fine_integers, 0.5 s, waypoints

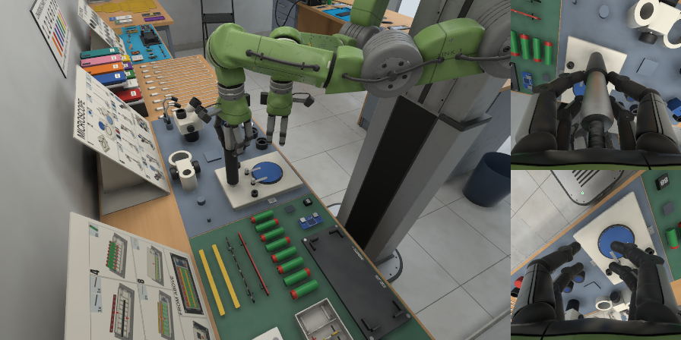R 319 -140 129, 2 0 -100, 55 84 1, 42, tips 19 -29 147, 18 29 147, -18 29 146, -18 -29 147. L 464 -109 164, -1 0 -100, 25 -97 0, 31, tips 19 23 146, 18 -23 146, -18 -7 146, -18 5 146. Base. Camera 649 419 614, -30 -65 -70, -91 42 0
31893,-14045,12884,8884,29951,122,4231,1850,-2908,14663,1842,2923,14653,-1842,2882,14634,-1842,-2863,14664,46394,-10877,16355,31149,4020,-90,3051,1874,2313,14603,1842,-2338,14649,-1842,-667,14619,-1842,459,14634,0,0,0

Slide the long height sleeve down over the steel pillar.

31863,-14044,12896,8883,29948,110,4202,1851,-2916,14661,1842,2934,14647,-1842,2893,14628,-1842,-2870,14673,46382,-10869,16285,31142,4026,-105,4766,1874,3402,14605,1842,-3429,14649,-1842,-2041,14633,-1842,1838,14644,-2,-1,1
